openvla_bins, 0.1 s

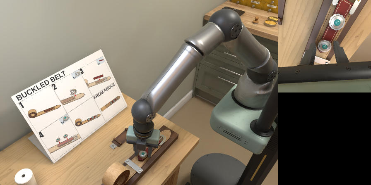R 15 227 896, 0 75 66, 98 13 -15, 39. Camera 818, 0 -75 -66

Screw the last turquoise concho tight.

128 128 128 128 96 100 90
